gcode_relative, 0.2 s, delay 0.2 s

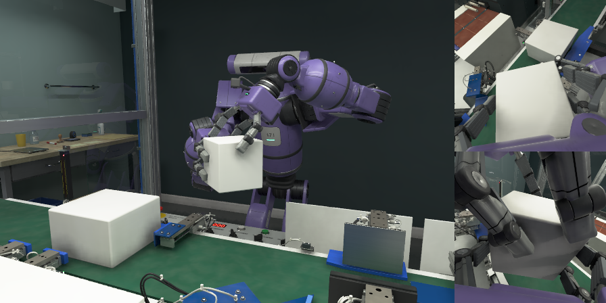R 717 74 1116, 68 67 -29, 70 -71 1, 115. L 740 81 1168, 45 -44 -78, -70 -71 0, 128. Camera 1497 409 1299, -90 -39 -17, -40 92 -1

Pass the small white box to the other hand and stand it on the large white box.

T1 G91 G1 X0.7 Y-3.2 Z0.1 A0.0 B0.0 C0.0 S99.9
T2 G91 G1 X-14.7 Y17.4 Z33.2 A-0.2 B-0.7 C0.6 S128.0
